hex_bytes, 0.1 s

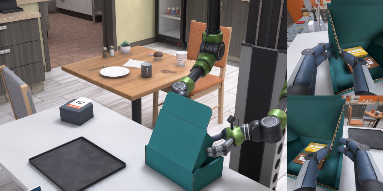R 82 688 1243, -56 23 -79, -82 -9 56, 1, tips 0 -5 142, 12 16 146, -12 11 144. L 218 687 1088, -86 23 -45, -44 9 89, 1, tips 0 7 142, 12 -13 146, -12 -9 144. Base. Camera 825, 0 40 92, 100 1 0

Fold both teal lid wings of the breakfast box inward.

7A78037E68678797A0FFF8008008008008008008008008007A77F77E378F878867FFF800800800800800800800800800800800800
